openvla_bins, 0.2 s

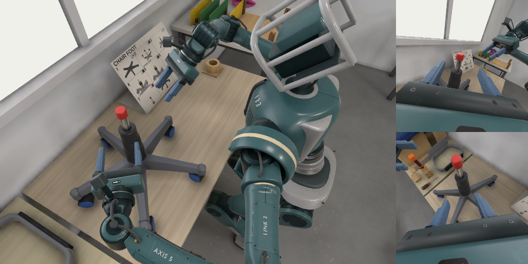R -108 -129 779, -62 70 36, -48 -70 53, 60. L -202 47 641, -18 -76 63, 98 -14 12, 78. Base. Camera 955, 0 -61 -79

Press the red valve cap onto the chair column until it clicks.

done
